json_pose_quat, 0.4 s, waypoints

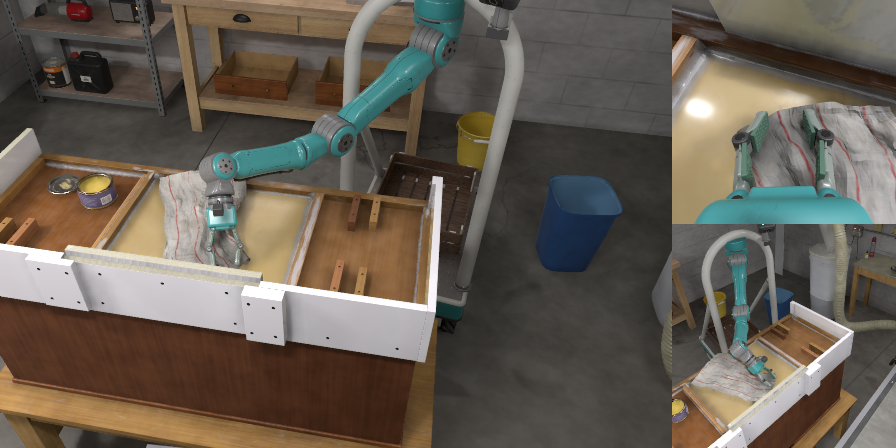R 1152 -326 998, 64 33 -69, 47 -88 1, 48. Camera 2028 219 2016, -72 -22 -66, -31 95 2
{"arm": {"position": [1.152, -0.326, 0.998], "rotation": [0.089, -0.892, -0.225, -0.382], "gripper": 0.048}}

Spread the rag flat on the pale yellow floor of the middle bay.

{"arm": {"position": [1.105, -0.268, 0.995], "rotation": [0.148, -0.850, -0.355, -0.360]}}
